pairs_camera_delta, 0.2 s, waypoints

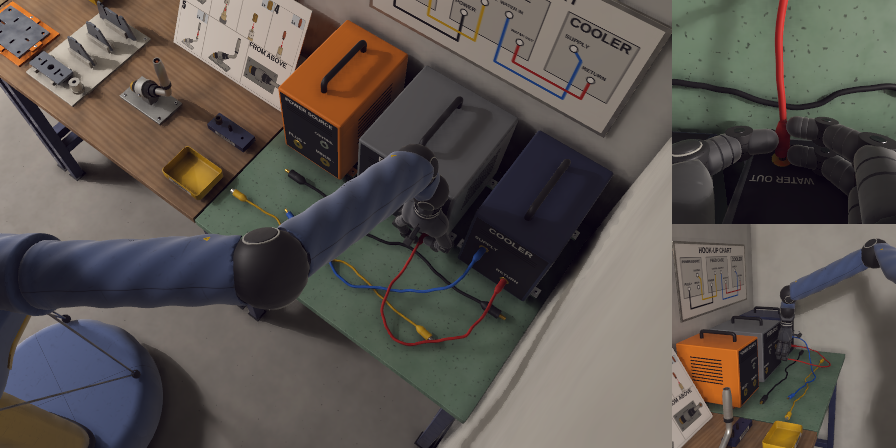R 208 35 1554, 6 39 92, -79 -54 28, 8, tips 0 -17 158, 15 12 161, -15 14 159. Base. Camera 2281, -1 -45 -90

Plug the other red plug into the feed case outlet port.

position x=+4 y=-3 z=+2 rotation rx=+0.0 ry=+0.1 rz=+0.0 grip=-8 thumb thumb_x=+0 thumb_y=+3 thumb_z=-1 index index_x=+0 index_y=-5 index_z=-2 middle middle_x=+0 middle_y=-2 middle_z=-1 | base forward=+0 left=+0 turn_left=+0.0
